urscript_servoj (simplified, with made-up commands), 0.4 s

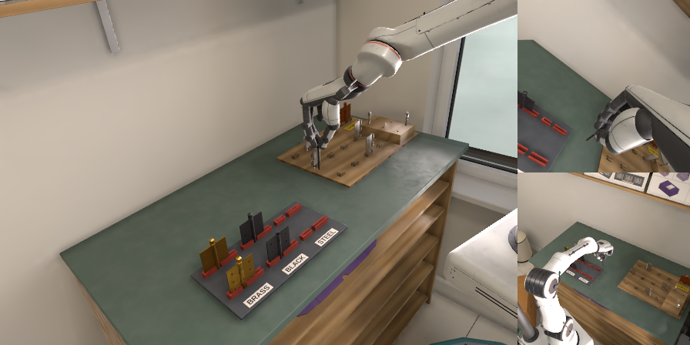R joints -27 -7 123 -32 27 26, 554 228 220, 11 1 -99, 97 23 11, 0, tips 23 55 176, 34 75 178, 9 74 178, -14 61 79, -31 60 72. Torso joints 526. Base. Camera -154 782 671, 76 -39 -51, -51 -85 -11
servoj([-0.4691, -0.1154, 2.1437, -0.5665, 0.4780, 0.4525])
rq_move(255)
set_thumb([0.023, 0.055, 0.176])
set_index([0.034, 0.075, 0.178])
set_middle([0.009, 0.074, 0.178])
set_ring([-0.014, 0.061, 0.079])
set_little([-0.031, 0.060, 0.072])
set_torso([0.526])
set_base([0.000, 0.000, 0.0000])

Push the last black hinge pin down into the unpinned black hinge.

servoj([-0.7209, -0.0799, 2.1090, -0.8444, 0.6187, 0.8197])
set_thumb([0.023, 0.068, 0.172])
set_index([0.032, 0.068, 0.175])
set_middle([0.008, 0.068, 0.175])
